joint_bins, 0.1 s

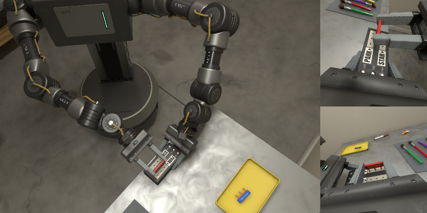R joints 80 -12 -77 51 -17 -21 -103, 737 251 76, 68 68 -27, 71 -70 0, 51. L joints -60 140 28 89 5 14 -71, 701 284 19, 56 -55 -62, -71 -71 0, 65. Torso joints 553. Camera 1009 271 1026, -46 0 -89, 7 100 -3

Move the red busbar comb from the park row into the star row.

127 133 128 138 128 123 129 95 129 128 128 128 128 128 128 127 128
